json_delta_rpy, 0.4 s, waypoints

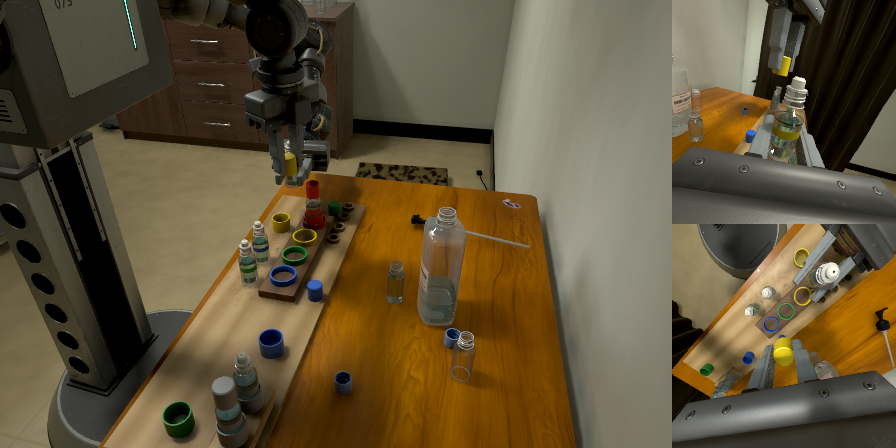R 493 -64 234, 0 0 -100, 45 89 0, 25. L 459 17 159, 17 -99 0, -99 -17 0, 29. Base. Camera 794 -728 590, -26 79 -55, 95 31 -2

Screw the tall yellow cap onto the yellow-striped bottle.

{"right": {"position": {"x": -29.6, "y": 78.5, "z": 33.9}, "rotation": {"roll": 0.3, "pitch": -0.1, "yaw": 19.2}, "grip": 0.09}, "left": {"position": {"x": -0.4, "y": 0.2, "z": 0.2}, "grip": 0.17}}
